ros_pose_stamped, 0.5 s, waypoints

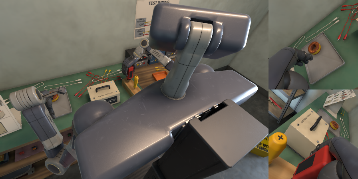R 526 -135 156, -1 8 -100, -5 100 8, 36, tips 15 15 124, 24 65 126, 5 66 126, -12 58 122, -28 60 109. L 393 369 218, 0 0 -100, -100 0 0, 96, tips 15 12 123, 21 -106 124, 4 -106 125, -12 -107 122, -28 -105 102. Base. Camera -118 230 789, 57 -38 -73, -48 -87 8
right_pose: {position: {x: 0.5259, y: -0.1355, z: 0.1563}, orientation: {x: 0.026, y: -0.999, z: -0.041, w: 0.003}}
right_gripper: {position: 0.0359}
right_thumb: {thumb_x: 0.0151, thumb_y: 0.0145, thumb_z: 0.1244}
right_index: {index_x: 0.0236, index_y: 0.0651, index_z: 0.1259}
right_middle: {middle_x: 0.0046, middle_y: 0.0658, middle_z: 0.1259}
right_ring: {ring_x: -0.0124, ring_y: 0.0576, ring_z: 0.1219}
right_little: {little_x: -0.0279, little_y: 0.0599, little_z: 0.1094}
left_pose: {position: {x: 0.3932, y: 0.3689, z: 0.2180}, orientation: {x: -0.708, y: 0.706, z: -0.003, w: 0.001}}
left_gripper: {position: 0.0960}
left_thumb: {thumb_x: 0.0150, thumb_y: 0.0121, thumb_z: 0.1230}
left_index: {index_x: 0.0210, index_y: -0.1057, index_z: 0.1242}
left_middle: {middle_x: 0.0040, middle_y: -0.1063, middle_z: 0.1253}
left_ring: {ring_x: -0.0125, ring_y: -0.1069, ring_z: 0.1215}
left_little: {little_x: -0.0283, little_y: -0.1048, little_z: 0.1019}
base: {forward: 0.0000, left: 0.0000, turn_left: 0.000}

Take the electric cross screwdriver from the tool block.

right_pose: {position: {x: 0.5265, y: -0.1372, z: 0.1809}, orientation: {x: 0.026, y: -0.999, z: -0.037, w: 0.004}}
right_gripper: {position: 0.0215}
right_thumb: {thumb_x: 0.0189, thumb_y: 0.0472, thumb_z: 0.1156}
right_index: {index_x: 0.0202, index_y: 0.0395, index_z: 0.1161}
right_middle: {middle_x: 0.0049, middle_y: 0.0489, middle_z: 0.1193}
right_ring: {ring_x: -0.0123, ring_y: 0.0544, ring_z: 0.1217}
right_little: {little_x: -0.0276, little_y: 0.0563, little_z: 0.1093}
left_pose: {position: {x: 0.3932, y: 0.3686, z: 0.2181}, orientation: {x: -0.708, y: 0.706, z: -0.003, w: 0.000}}
left_thumb: {thumb_x: 0.0151, thumb_y: 0.0120, thumb_z: 0.1231}
left_index: {index_x: 0.0211, index_y: -0.1057, index_z: 0.1242}
left_middle: {middle_x: 0.0040, middle_y: -0.1062, middle_z: 0.1253}
left_little: {little_x: -0.0281, little_y: -0.1044, little_z: 0.1022}
base: {forward: -0.0002, left: -0.0007, turn_left: 0.000}
